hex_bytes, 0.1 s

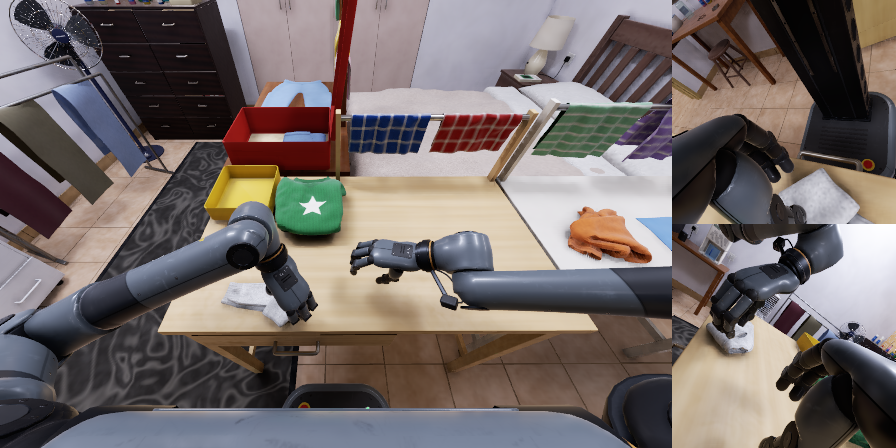R 77 500 264, -35 93 10, -89 -36 30, 49, tips 17 14 124, 27 80 125, 6 80 125, -16 80 121. L -110 516 193, -14 98 11, -71 -18 68, 34, tips 17 -21 123, 26 -72 125, 6 -72 124, -15 -72 121. Base. Head 0 50. Camera 1349, 0 77 64, 100 0 0

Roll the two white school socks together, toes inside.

8008008008008008007C28008008008008008008008008008008008008017D88597E1811805AE08017DD8007FF815800800800800800800800800800800800800
